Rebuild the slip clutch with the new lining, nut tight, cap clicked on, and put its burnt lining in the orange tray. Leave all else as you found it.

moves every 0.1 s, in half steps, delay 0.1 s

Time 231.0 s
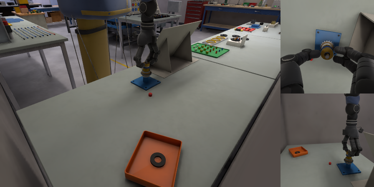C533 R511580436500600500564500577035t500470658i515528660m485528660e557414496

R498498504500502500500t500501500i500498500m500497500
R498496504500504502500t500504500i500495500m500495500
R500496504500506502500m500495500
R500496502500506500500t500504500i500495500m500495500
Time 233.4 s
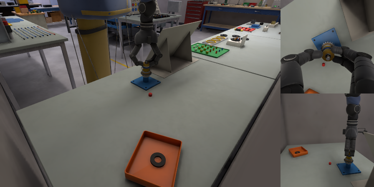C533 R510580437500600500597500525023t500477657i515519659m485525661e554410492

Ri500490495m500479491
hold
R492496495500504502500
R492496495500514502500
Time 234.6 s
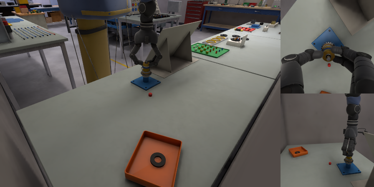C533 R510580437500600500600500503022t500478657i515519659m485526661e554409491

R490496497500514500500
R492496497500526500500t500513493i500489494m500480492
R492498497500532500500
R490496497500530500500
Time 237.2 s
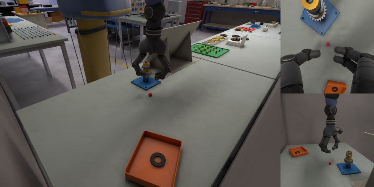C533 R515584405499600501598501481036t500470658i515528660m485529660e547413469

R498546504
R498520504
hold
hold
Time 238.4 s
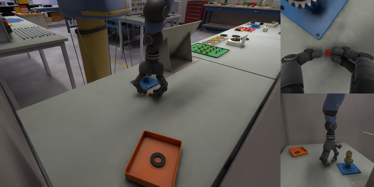C533 R515605405499600500598501481024t500475659i515522660m485523660e552435467

Rt500502500i500499500m500499500
Rt500503499i500498499m500498499
Rt500501500i500501500m500501500
Rt500503500i500496500m500496500
Rt500504501m500496501
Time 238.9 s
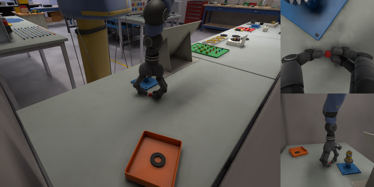C533 R515606405500600500598500481021t500477658i515520659m485521659e552436467

Rt500504501i500496501
Rt500504500i500496500m500496500
Rt500504500i500495500m500495500
Ri500495500
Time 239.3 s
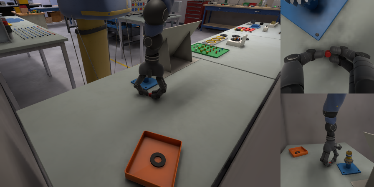C533 R515606405500600500598500481011t500482659i515515660m485516660e552436467

Rt500504500i500496500m500496500
Rt500498500i500495500m500501500
Ri500495500
Rt500500499i500498500m500499500
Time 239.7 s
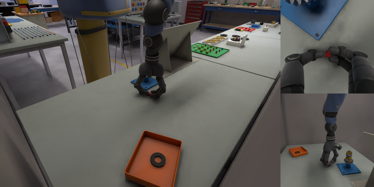C533 R515606405500600500598500481007t500483659i515511660m485514660e552436467

Rt500503499i500500499
Rt500506498i500499499m500496499
hold
Ri500498499
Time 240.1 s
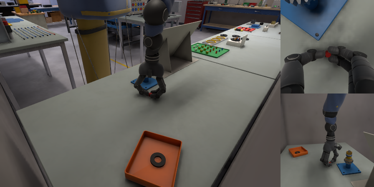C533 R515606405500600500598500481005t500484658i515510660m485513660e552436467

hold
hold
R498476502
R498452502
R500422502
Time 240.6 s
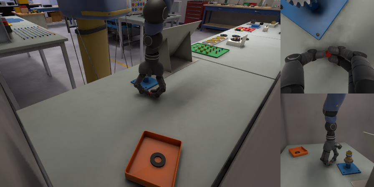C533 R515603405500600500598500481005t500484658i515510660m485514660e552435467

R500402504
R499392508
R496394516
R494404534
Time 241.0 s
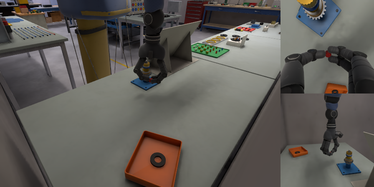C533 R515584406500600500598500481005t500484658i515510660m485514660e551420473

R492416551
R491446578
R487474595e508476555
R485496601
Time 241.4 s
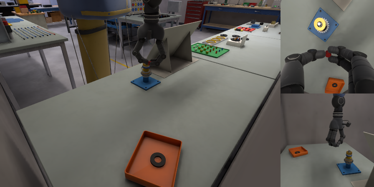C533 R513569418500600500598500481005t500484658i515510660m485514660e550406485

R486504593
R488506571
R493504547
R495500524
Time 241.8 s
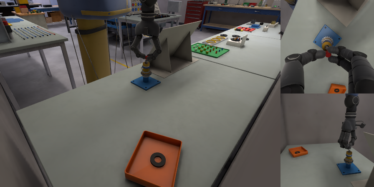C533 R511570435500600500598500481005t500484658i515510660m485514660e553404497

hold
hold
hold
R500506504
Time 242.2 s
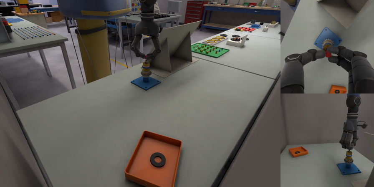C533 R510571436500600500598500481005t500484658i515510660m485514660e554405498

R500514504
R498514504
R498510502
hold
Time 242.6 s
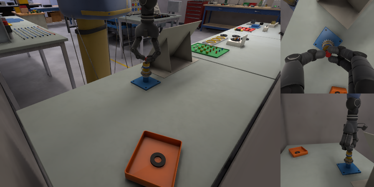C533 R510573436499600500598501481005t500484658i515510660m485514660e554407498

hold
hold
R500504504i500497499m500495498
R500510502t500505498i500496498m500494497
R500512502
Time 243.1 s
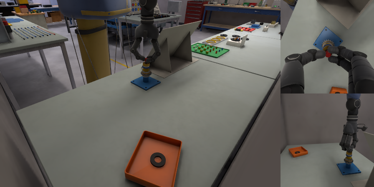C533 R510574436500600500598500481005t500484658i515510660m485513660e555408497

R500510502
R500510502
Rt500505498
hold
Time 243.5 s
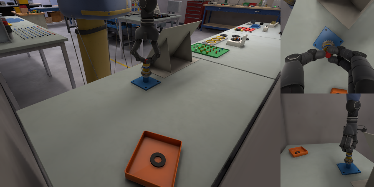C533 R510576436500600500598500481003t500485657i515509659m485512658e555410496

hold
R500500504
R500496504
R500492502
R500490502
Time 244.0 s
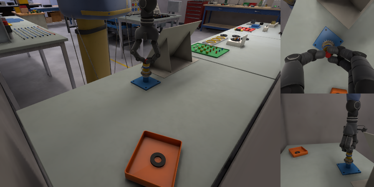C533 R510576436500600500598500481003t500484658i515509659m485512659e555410497

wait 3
Rt500503499i500498500m500497499
Rt500500499i500499500m500500499
Rt500498500i500502500m500502500
Rt500497499i500503499m500503499
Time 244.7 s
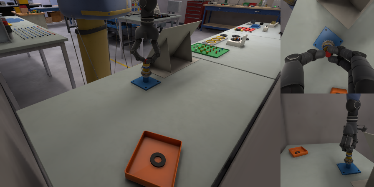C533 R510575436500600500598500481005t500483659i515509660m485513660e555409497

Rt500497499i500504499m500504499
Rt500492501i500511500m500508500
Rt500485502i500519501m500515501
Rt500484502i500521502m500518502
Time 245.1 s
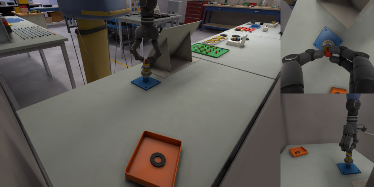C533 R510575436500600500598500481018t500477659i515517659m485519660e555409497

hold
hold
hold
hold
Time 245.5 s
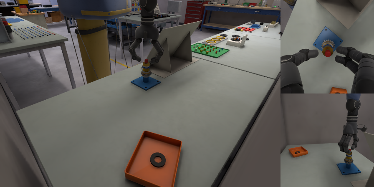C533 R510575436500600500598500481049t500463660i515535661m485535661e555409497

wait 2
R500484504e493486493
R500462504e488468503
R498434502
R498408504
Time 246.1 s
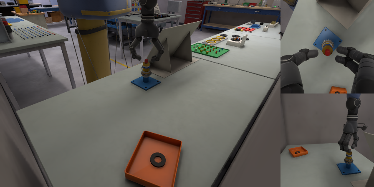C533 R511572436500600500598500481049t500463660i515535661m485535661e554405497

R498394504
R500394504e464418536
R498410502
R500436502
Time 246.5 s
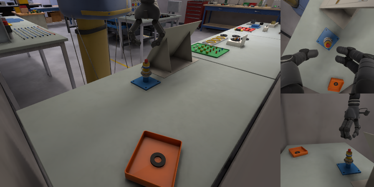C533 R510552437500600500598500481049t500463660i515535661m485535661e547388506

R500464502
R500484502
hold
hold
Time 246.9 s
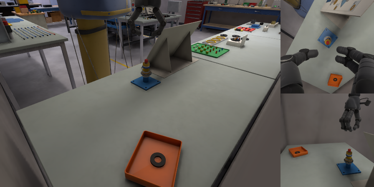C533 R510543436500600500598500481049t500463660i515535661m485535661e544382510

R498498504500500498500
hold
hold
hold
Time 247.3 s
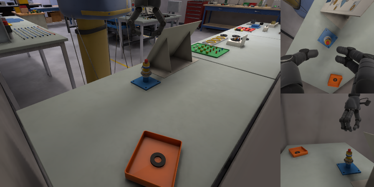C533 R510543436500600500598500481049t500463660i515535661m485535661e544381510

hold
hold
hold
hold
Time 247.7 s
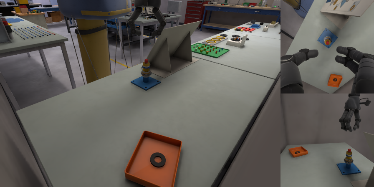C533 R510543436500600500598500481049t500463660i515535661m485535661e544381510

hold
hold
hold
hold
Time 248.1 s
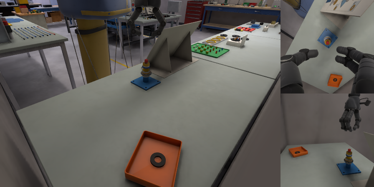C533 R510543436500600500598500481049t500463660i515535661m485535661e544381510

done
